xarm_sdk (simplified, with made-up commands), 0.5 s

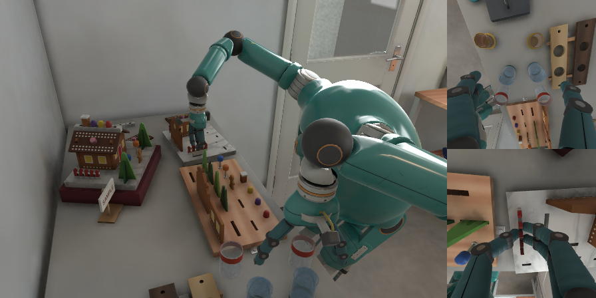R 501 -182 47, 1 -5 -100, 29 -96 5, 1, tips 0 -11 145, 12 8 146, -12 8 146. L 377 492 194, 1 0 -100, 100 -7 1, 126, tips 0 75 145, 12 -74 147, -12 -74 147. Base. Camera 593 865 652, -16 -85 -51, -99 17 3
right.set_servo_cartesian([500.7, -181.9, 46.8, 177.1, 0.2, 16.9])
right.set_gripper_position(9)
right.move_thumb(0.0, -10.5, 144.8)
right.move_index(11.5, 7.8, 146.4)
right.move_middle(-11.5, 7.8, 146.3)
left.set_servo_cartesian([376.8, 491.6, 193.5, 179.5, 0.2, 86.0])
left.set_gripper_position(850)
left.move_thumb(0.0, 75.1, 145.4)
left.move_index(11.5, -74.1, 146.5)
left.move_middle(-11.5, -74.1, 146.5)
base.move(0.0, 0.0, 0.0)

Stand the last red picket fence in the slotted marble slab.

right.set_servo_cartesian([500.8, -183.0, 33.9, 176.9, -0.3, 16.9])
right.set_gripper_position(0)
right.move_thumb(0.0, -1.0, 140.7)
right.move_index(11.5, 0.4, 143.2)
right.move_middle(-11.5, 0.6, 143.2)
left.set_servo_cartesian([376.6, 491.9, 193.4, 179.5, 0.2, 86.0])
base.move(0.0, -0.1, 0.0)
